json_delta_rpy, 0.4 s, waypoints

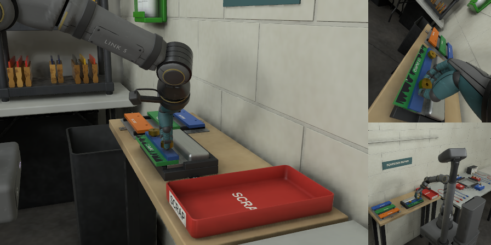R 494 -65 65, 1 0 -100, 27 96 0, 19, tips 14 22 104, 20 55 105, 5 54 105. Base. Camera 245 -834 342, 34 90 -27, 94 -35 0

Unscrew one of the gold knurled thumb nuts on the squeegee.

{"arm": {"position": {"x": -1.0, "y": -0.1, "z": 0.3}, "rotation": {"roll": -0.3, "pitch": 0.3, "yaw": 56.7}, "grip": 0.06, "thumb": {"thumb_x": -0.5, "thumb_y": 22.0, "thumb_z": -8.0}, "index": {"index_x": -1.3, "index_y": -9.0, "index_z": -2.8}, "middle": {"middle_x": 0.0, "middle_y": -6.8, "middle_z": -3.0}}, "base": {"forward": -0.1, "left": 0.1, "turn_left": 0.0}}
